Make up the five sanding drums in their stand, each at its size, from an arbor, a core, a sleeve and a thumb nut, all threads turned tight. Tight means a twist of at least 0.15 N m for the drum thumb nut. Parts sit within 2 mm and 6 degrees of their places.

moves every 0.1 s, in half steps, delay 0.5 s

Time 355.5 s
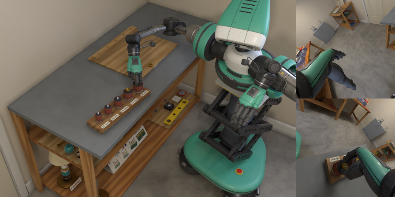C542 R489808630499600502514502401016t514531624i524561625m507563625r490543556l478542551e533777717 L596754514499600500571501570096t515512623i521394624m504394625r487393622l472396602e685750515

hold
hold
hold
hold
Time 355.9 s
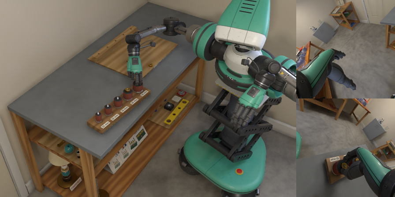C542 R489808630499600502514502401016t515531624i524561625m506563625r490543556l478542551e533777717 L596754514499600500571501570096t515512623i521394624m504394625r487393622l472396602e685750515

hold
Rt511525490m499487494
R499498502t508518494i498491497m499491496
R500496500t502505499i499497499m500497499
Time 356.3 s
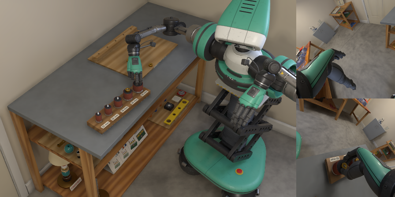C542 R489808630499600502514502401016t515531624i524561625m506563625r490543556l478542551e533777717 L596754514499600500571500570096t515512623i521394624m504394625r487393622l472396602e685750515

R502496501t500499500i500501500m500501500
R502496501t500499500i500501500
Rt501498500i500502500m500502500
Rt501498500i500502500m500502500
Rt500496500i500503500m500503500
Rt500497500
Rr500499502l500499502
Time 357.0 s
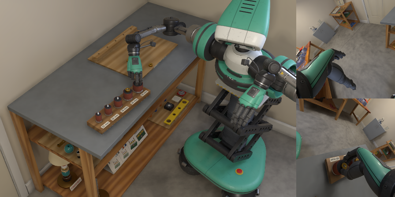C542 R489808630499600502514502401019t514529624i524563625m506565626r490543556l478542551e533777717 L596754514499600500571500570096t515512623i521394624m504394625r487393622l472396602e685750515

Ri500501500m500500499r500497504l501498503
Rr500498506l501498506
Ri499501500r500499503l500499504
Rr500500502
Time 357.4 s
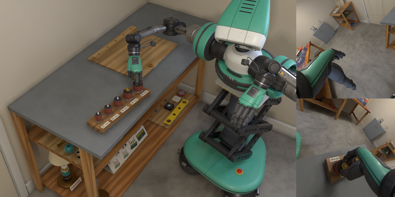C542 R489807630499600502514502401025t515527624i524566625m506568626r490543556l478542551e533777717 L596754514499600500571501570096t515512623i521394624m504394625r487393622l472396602e685750515

Rt500503500i500497500m500497500r500500505l500499503
Rt500505500i500495500m500496500
R501500498m500496500
R500502497499492502500t500504500i500495500m500496500r500500501
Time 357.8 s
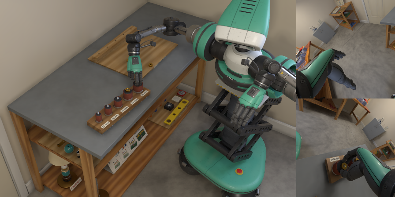C542 R489807630499600502514502401027t515525624i524567625m506568625r490540561l479540556e533777717 L596754514499600500571500570096t515512623i521394624m504394625r487393622l472396602e685750515

R500504497499482502500t500501500i500499500m501500500
R501504498499476502500t501505498i500498499m500499499r500500499
R500502500500476500500t501510497i499497499m500498499r500500497l501501498
R500502500500478500500t501513497i499496499m499496499l501501497
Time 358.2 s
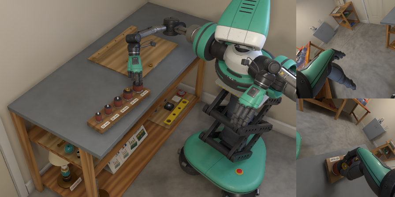C542 R489807630499600502514502401021t515529624i524564625m506566625r490540566l478539559e533777717 L596754514499600500571500570096t515512623i521394624m504394625r487393622l472396602e685750515

R498500499500482500500t500511497m500496499r500500497
R501500498500490500500r500500497l501500498
Rt499511497r500500497l500500498
Rr500500497l500500498
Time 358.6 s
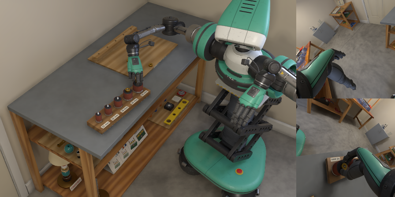C542 R489808629498600501526501403019t515529624i524562625m507564625r490540566l478539559e532776716 L596754514499600500571501570096t515512623i521394624m504394625r487393622l472396602e685750515

hold
Rr500500497l500501498
hold
R500502500500496500500
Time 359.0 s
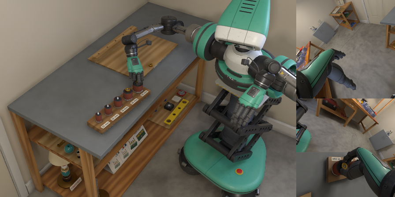C542 R489808629498600500535501406018t516530624i523562625m506563625r490540562l479539556e530773714 L596754514499600500571501570096t515512623i521394624m504394625r487393622l472396602e685750515

R500502500500484500500t498511497r500501498l500501498
R501502498502476501500
R501502498502482501500
R500502500r499501499l500501499
hold
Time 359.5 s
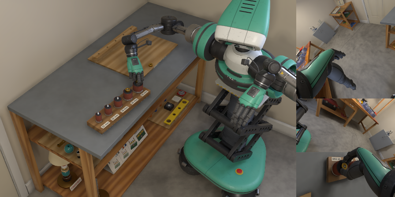C542 R489808629498600500536501407018t516530624i523562625m506563625r490540558l479540553e530773714 L596754514499600500571501570096t515512623i521394624m504394625r487393622l472396602e685750515

hold
Rr500501500
R500500500t499505499i500498500m500498500
Rt500499500i500501500m500501500r500499500
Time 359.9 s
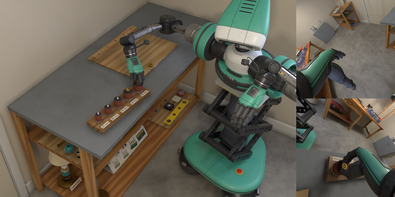C542 R489808629497600501547502412018t516530624i523562625m506563625r491541557l478541551e527771713 L596754514499600500571501570096t515512623i521394624m504394625r487393622l472396602e685750515

Rr500499500
R501500498t500498500i500502500m500502500
Rt500498500i500503500m500503500
R500494500t500497500i500504500m500504500
R500474500t499495500i500509500m500505500r500499504l501498502
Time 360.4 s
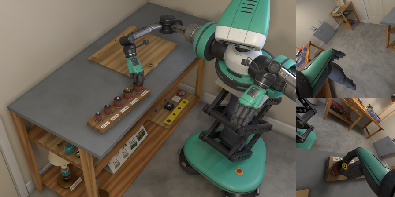C542 R489808629498600501547502412018t516530624i524562625m506563625r490542556l478542551e527771713 L596754514499600500571501570096t515512623i521394624m504394625r487393622l472396602e685750515

R500452500m500504500r500499503l501497504
R500442500i500504500r500499507l500499504
R500446500t500499500l500499503
R500468500
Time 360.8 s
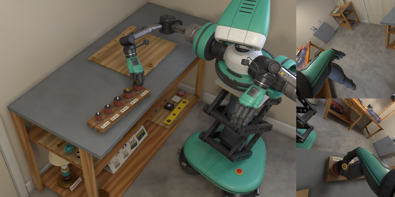C542 R489808629498600501547502412022t516527624i524563625m506566625r490541556l478542551e527771713 L596754514499600500571500570096t515512623i521394624m504394625r487393622l472396602e685750515

Rr500500502l500500502
Rr500500502l500500502
Rr500500502
Rl500500502
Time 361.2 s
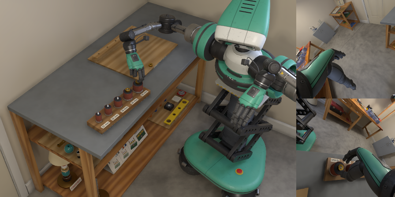C542 R489800629497600501547502412033t515522624i524572625m506571625r490540560l479540554e526770712 L596754514499600500571500570096t515512623i521394624m504394625r487393622l472396602e685750515

B503503500
Rl501500502 B509508500
B516514500
B522520500
B528526500
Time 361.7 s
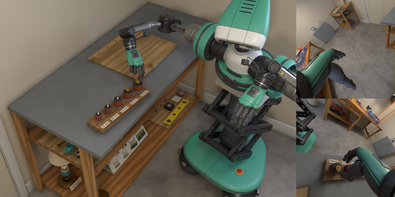C542 R489796629497600501547502412034t515522624i523571625m506571625r490540565l478539557e526769712 L596754514499600500571500570096t515512623i521394624m504394625r487393622l472396602e685750515

B533530500
B537533500
B539535500
B541537500
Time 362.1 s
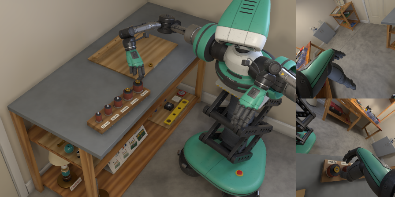C542 R489796626497600500547502412034t515522624i523571625m506571625r490540566l479539559e525769707 L596753510499600499571501570096t515512623i521394624m504394625r487393622l472396602e685750511

B542538500
B542538501
B541537501
B538535500
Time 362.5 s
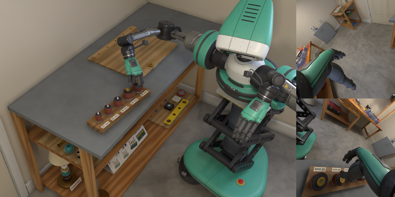C542 R488796608497600501547502412034t515522624i523571625m506571625r490540566l479539559e524769690 L595754492499600500571501570096t515512623i521394624m504394625r487393622l472396602e684750494

B534531499
B529527500
B524522501
B519517500
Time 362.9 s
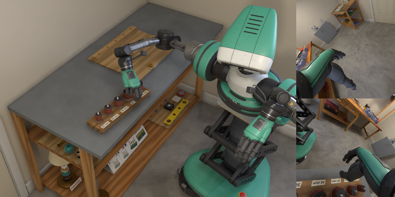C542 R486796584497600501547502412034t515522624i523571625m506571625r490540566l479539559e523769667 L593754469499600500571500570096t515512623i521394624m504394625r487393622l472396602e683750470

B513511500
hold
hold
hold
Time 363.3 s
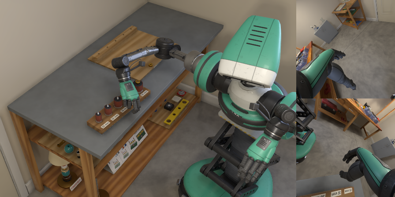C542 R485796564497600501547502412034t515522624i523571625m506571625r490540566l479539559e522769647 L592754449499600500571500570096t515512623i521394624m504394625r487393622l472396602e682750451

hold
hold
hold
hold
